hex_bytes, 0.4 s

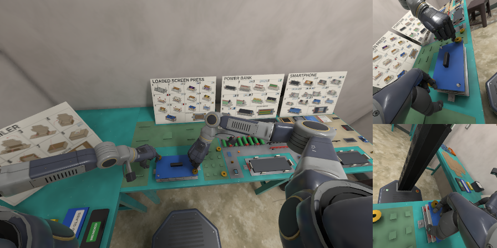R 62 586 253, -1 100 0, -58 0 -82, 20, tips 15 21 125, 15 68 125, 7 44 74, -10 41 66, -21 39 60. L -167 588 254, 1 100 0, -77 1 -64, 19, tips 15 -21 124, 17 -67 125, 6 -44 74, -10 -40 66, -21 -39 59. Base. Camera 667, 0 76 65, 100 0 0

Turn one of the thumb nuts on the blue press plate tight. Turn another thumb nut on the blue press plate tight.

8C18F37F7800800800C8380080080080282C803800800800800800800800800800747708802800800800C6A8008008007EC7C4805800800800800800800800800800800800800
